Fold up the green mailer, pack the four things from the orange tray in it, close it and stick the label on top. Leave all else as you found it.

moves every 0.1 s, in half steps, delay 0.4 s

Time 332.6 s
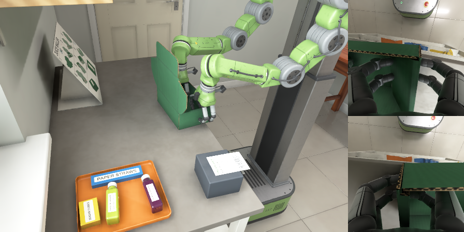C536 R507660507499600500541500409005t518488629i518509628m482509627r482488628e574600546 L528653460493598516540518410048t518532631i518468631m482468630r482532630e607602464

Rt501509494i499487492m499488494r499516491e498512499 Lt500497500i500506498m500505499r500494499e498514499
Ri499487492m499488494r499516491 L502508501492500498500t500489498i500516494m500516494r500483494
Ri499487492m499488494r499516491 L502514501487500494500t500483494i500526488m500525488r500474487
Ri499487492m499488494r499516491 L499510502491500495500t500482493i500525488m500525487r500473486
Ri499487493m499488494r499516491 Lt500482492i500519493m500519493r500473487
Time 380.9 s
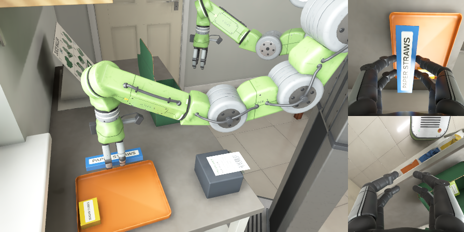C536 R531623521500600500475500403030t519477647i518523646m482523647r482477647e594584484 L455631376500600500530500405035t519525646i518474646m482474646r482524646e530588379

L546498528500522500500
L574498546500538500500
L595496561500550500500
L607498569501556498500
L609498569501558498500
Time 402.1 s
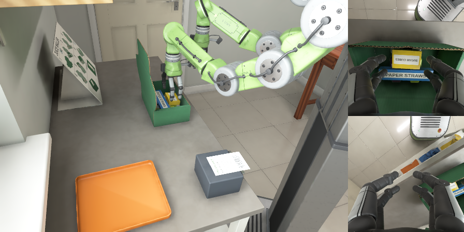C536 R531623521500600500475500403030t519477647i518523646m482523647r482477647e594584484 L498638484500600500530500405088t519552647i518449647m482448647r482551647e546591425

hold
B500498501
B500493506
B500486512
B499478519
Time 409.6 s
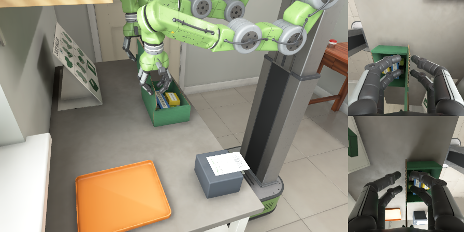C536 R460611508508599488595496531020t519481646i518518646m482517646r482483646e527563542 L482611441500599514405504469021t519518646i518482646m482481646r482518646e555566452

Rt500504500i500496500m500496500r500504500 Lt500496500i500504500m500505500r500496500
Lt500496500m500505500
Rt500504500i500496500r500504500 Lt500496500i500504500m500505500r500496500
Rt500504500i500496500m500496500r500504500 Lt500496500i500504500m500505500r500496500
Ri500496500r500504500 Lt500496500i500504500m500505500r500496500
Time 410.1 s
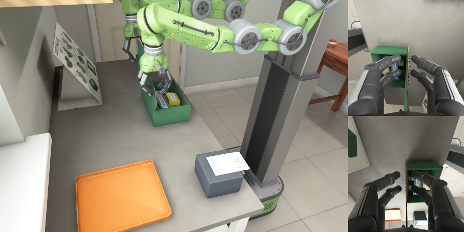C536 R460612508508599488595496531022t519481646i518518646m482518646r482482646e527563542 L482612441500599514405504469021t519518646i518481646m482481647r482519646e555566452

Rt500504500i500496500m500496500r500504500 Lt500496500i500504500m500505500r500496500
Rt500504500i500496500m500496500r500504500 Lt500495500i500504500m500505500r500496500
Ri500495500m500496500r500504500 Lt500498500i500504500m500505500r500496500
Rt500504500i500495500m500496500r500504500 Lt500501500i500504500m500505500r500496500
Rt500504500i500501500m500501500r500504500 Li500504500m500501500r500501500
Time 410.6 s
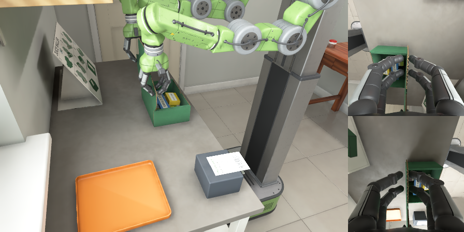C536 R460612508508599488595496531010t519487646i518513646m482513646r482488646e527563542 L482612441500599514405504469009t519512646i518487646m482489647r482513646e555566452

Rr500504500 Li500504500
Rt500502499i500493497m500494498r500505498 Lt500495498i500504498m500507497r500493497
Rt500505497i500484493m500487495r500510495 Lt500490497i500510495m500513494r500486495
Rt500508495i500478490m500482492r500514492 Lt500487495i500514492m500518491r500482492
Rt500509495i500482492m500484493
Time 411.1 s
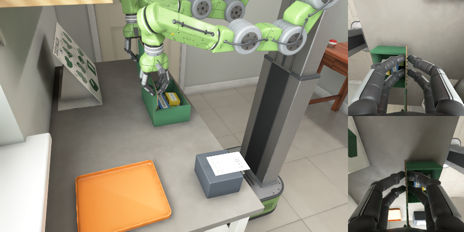C536 R460611508508599488595496531001t519492646i518509647m482510647r482492646e527563542 L482612441500599514405504469003t519511647i518492646m482494647r482510647e555566452

Ri500484492m500486493 Li500515492m500518491
Ri500485493
hold
Rm500486494
hold
R504496501 L506496502
R505494504 L508494500
R505494504
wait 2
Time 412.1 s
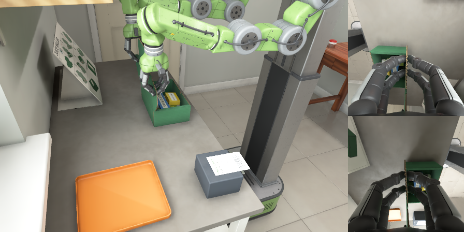C536 R460612508508599488595496531000t519493646i518507646m482508646r482494646e527563542 L482612441500599514405504469000t519508646i518494646m482495647r482509646e555566452

hold
R507496506500510500500 L506498502500490500500
R512494508500520500500 L510496503500478500500
R518492509502536501500 L515496504498462499500
R521494506504552501500 L519496507498448499500i500514493m500517491
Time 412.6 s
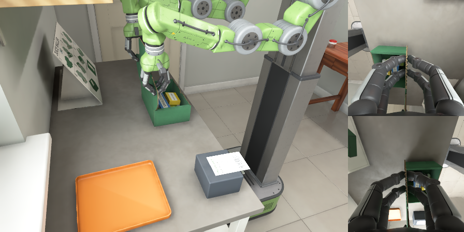C536 R460611508508599488595496531000t518493646i518507646m482508646r482494646e527563542 L482611441500599514405504469000t519508646i518494646m482495647r482509646e556566452

R526496505503564503500 L524498511498434501500
R529496502501572504500 L525498515497426503500
R534498499498578506500t500511495i500487494 L525500520496422505500
R535500495498578508500 L527500522498422508500
R540504493495576511500 L528504527499422512500e549528527
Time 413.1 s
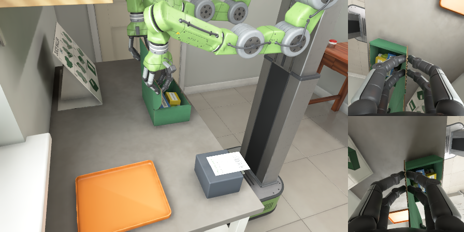C536 R463610510504599487600496501000t518492646i518506646m482508646r482494646e531566543 L485611443495599513419504442000t519509647i518495646m482494647r482508646e559570453

R542504491492576514500e530528503 L529506529497424516500e556530529
R544506492486574519500 L530508532500426521500
R546510492483572524500 L532512532502428528500
R546516492478566527500 L532518532503434534500
R543522494475558528500 L533524530501442538500
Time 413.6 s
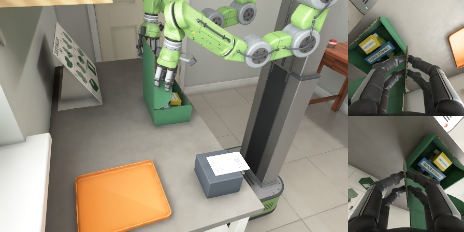C536 R471611509486598488578503437000t518492646i518506646m482509646r482495646e543579545 L490611448482598502475497403000t519509647i518495646m482494647r482507646e570581459

R544528498473542534500 L536530527500458544500t500489494i500513493m500519490r500486493
R544534505474528540500 L539534524497472547500
R545540511476514547500 L543542519491486552500
R542546512479506552500 L541546516486494554500
R538552513482502553500 L538550513484498556500t500489495i500512494m500518491r500485493
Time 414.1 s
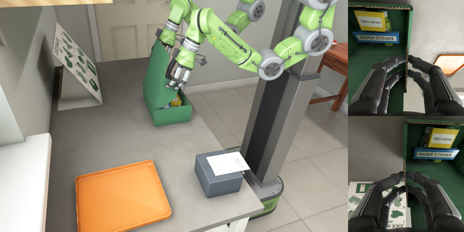C536 R482615507457589486529500404000t518492646i518506646m482509646r482495646e564595550 L498616456457589485533500406000t519508646i518495646m482494647r482508646e589597466

R530552513483500551500i500488494m500484492 L532552511485500552500
R522552511484500547500 L522550509486502548500
R517546505486500540500r500512494 L515544506488502540500
R510532501491498524500 L509530505493502525500
Lm500519490
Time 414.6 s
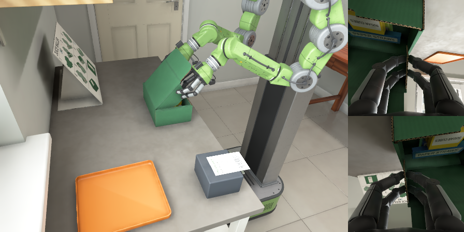C536 R491625509422559477522492403000t518492646i518506646m482509646r482495645e593607570 L507626459424559472540508409000t519509646i518495645m482494647r482508646e624609466

hold
hold
R500498500
hold
hold
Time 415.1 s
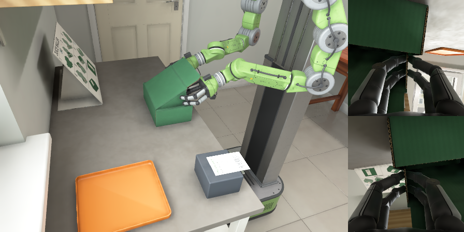C536 R494632510411538472525490404000t518492646i518506646m482509646r482495646e603607582 L509633460412538470537511408000t519509646i518495645m482495647r482508646e639609461

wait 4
Li500511495r500484492
Rt500508496i500491496m500489495r500509496
Rt500502499i500497499m500497499r500503499
Rt500499500i500501500m500501500r500499500
Rt500499500i500501500m500501500r500499500
R500500500t500498500i500502500m500502500r500498500
Rt500498500i500503500m500502500r500498500
Rt500494500i500508500m500506500r500492500
Rt500489500i500512500m500509500r500488500
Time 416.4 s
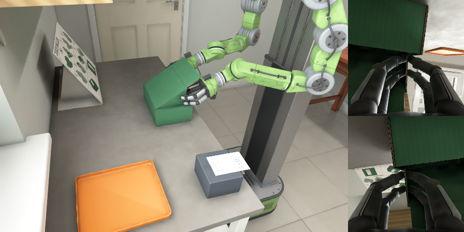C536 R494632510411538473525490404000t518491646i518507646m482510646r482494646e603607582 L509633460413538470537511408000t519508646i518495645m482495647r482508646e639609461

Rt500489500
Rt500495500
hold
Rt500502500
R502498501
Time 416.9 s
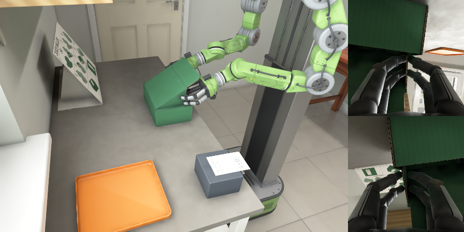C536 R494632510411537473525490404014t518484646i518513646m482515646r482487646e603607582 L509633460413538470537511408000t519508646i518495645m482495647r482508646e639609461

R510496503
R521492506
R539484509500502500500
R549476518500506500500
R537476536504510501500
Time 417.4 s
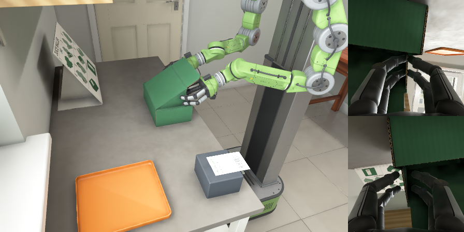C536 R494632510411537473525490404025t518479646i518520646m482520647r482480646e603607583 L509633460413538470537511408000t519508646i518495645m482495647r482508646e639609461

R517482555506518502500
R497488576510526503500
R486488585515528498500
R486472571520520481500
R493454546523508463500
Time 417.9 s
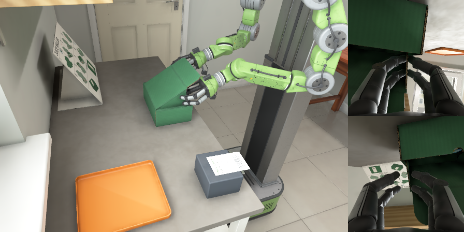C536 R503627516410538478520491402025t518479646i518520646m482520647r482480646e604604591 L509633460413538470537511408000t519508646i518495645m482495647r482508646e639609461

R502436523526498447500
R507430506526490439500 Li500510496r500483492
R506432485522486438500
R504440466517486442500
R498454435505488454500
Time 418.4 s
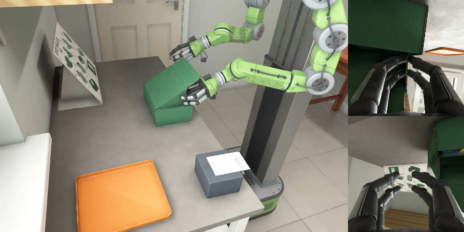C536 R501620534416554499505506400025t518479646i518520646m482520647r482480646e609602588 L509633460413538470537511408000t519508646i518495645m482495647r482508646e639609461

R495466409496490463500
R495476396492490469500
R495480394489492472500
R497490401490492476500e443460446 Le500502500
R499500416492494479500
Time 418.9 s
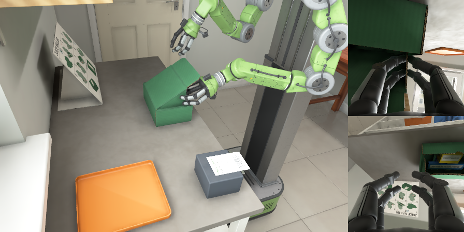C536 R503607525450587501522513403025t518479646i518520646m482520647r482480646e587597565 L509633460413538470537511408000t519508646i518494646m482495647r482508646e639609461

R506516437496496484500
R509528455498498491500
R509528469500500494500
R506518481
R503510490
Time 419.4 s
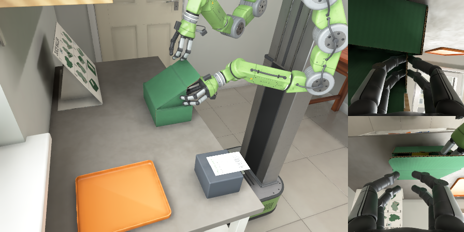C536 R503605499471595493529501404025t518479646i518520646m482520647r482480646e570587550 L509633460413538470537511408000t519508646i518494646m482495647r482508646e639609461

R502504499498498499500
hold
hold
hold
hold
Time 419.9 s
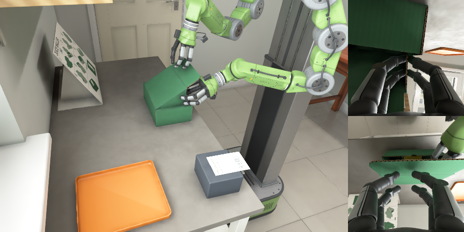C536 R505610493475597493529501404025t518479646i518520646m482520647r482480646e567588545 L509633460413538470537511408000t519508646i518494646m482495647r482508646e639609461

R499500502
R499502502
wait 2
Rt500499500i500501500m500501500r500499500 Lt500490496i500510496
Rt500497500i500504500m500504500r500496500 Lt500495498i500505498m500509496r500492496
Lt500501500i500500501m500500501r500500501
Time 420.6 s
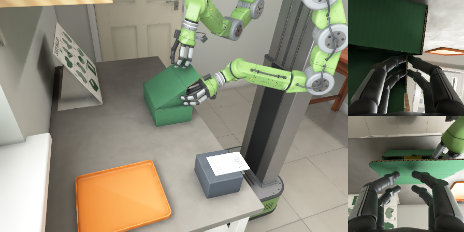C536 R504611493475597492530500405025t518479646i518520646m482520647r482480646e567588546 L509633460413538470537511408000t519508646i518494646m482495647r482508646e639609461

Li500499500m500499500r500501500
Rt500499500 Lt500501500i500498500m500499500r500502500
Lt500502499i500498499m500498499r500502499
Lt500503499i500496499m500497499r500503499
Lt500511500i500490500m500487499r500509500
Lt500514501i500488501r500509500
Lt500514501
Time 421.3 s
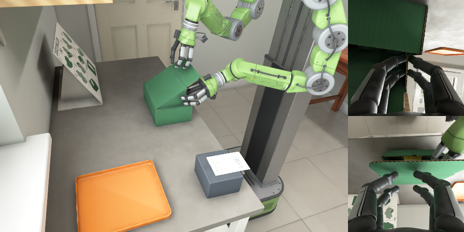C536 R505611493475597492530500405032t518476646i518524646m482524647r482476646e567588546 L509633460412538470537511408002t519510646i518493646m482493647r482510647e639609461

Ri500500501 Lt500510501
L508496502t500505500
L519488506500502500500t500497500
L535480508t500493500
L550474508
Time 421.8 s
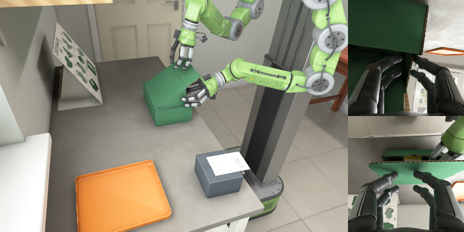C536 R504611493475597492530500405032t518476647i518524646m482524647r482476646e567588546 L509633460413538470537511408026t518523646i518482646m482481646r482519646e639609461

R502498501 L553474488496496501500
L547480460492486500500
R500502500 L540488434490476497500
R500506500500502500500 L533492422490472493500
R506516502501502496500 L516486430491478487500
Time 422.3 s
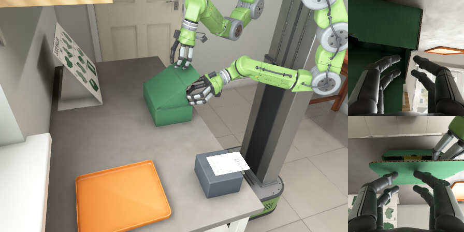C536 R504611493475597492530500405032t518476647i518524647m482524647r482476646e567588546 L516630462412538471536511407026t518522646i518480646m482479646r482520646e645607458

R515526504502500492500 L497476451496490478500
R526536510502500492500 L483468472503500470500
R538544513 L475464486506504466500
R542554514i500501499 L471464492506508464500
R542558514 L471462494507510462500
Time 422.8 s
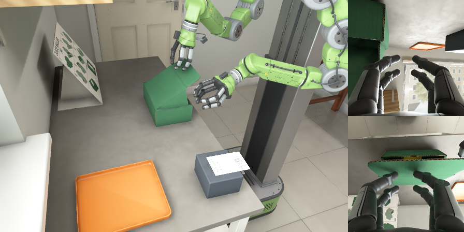C536 R505612493476597493529500404031t518476647i518523647m482524647r482476646e567589546 L525626446421540454551502414025t518521646i518480646m482479646r482520646e650604460

R536558513 L471464494509510463500
R529556508i500501500 L471466494511510464500
R521552506 L463474500514510467500
R513548504i500500501 L454484508521508471500
R510538503 L446494515526508474500
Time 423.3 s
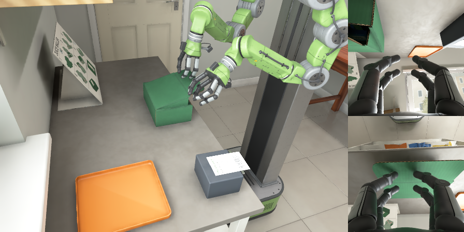C536 R514624496479598494529500404031t518476646i518524646m482524647r482476646e573596551 L519618441434563459546491412025t518521646i518480646m482479646r482520646e632607468

R510528503 L442500521528508477500
R509524505 L439502522529508479500
R507526504 L439502522531508480500
R507532504r500500501 L438504520531508480500
R503536503 L438504520531508480500
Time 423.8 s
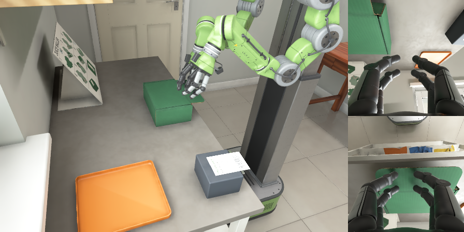C536 R518637497480598494529500404032t518476646i518524646m482524647r482476646e578602556 L509614442452585476536494407025t518521646i518480646m482479646r482520646e603602466

R499534502504500495500 L434506518531508478500
R496526501m500501502r500499502 L434508520531508478500
R496516501m500502502r500498502 L434508520531508480500
L437508523528508481500
R501504504502500494500m500503502r500497502 L438514534523506486500
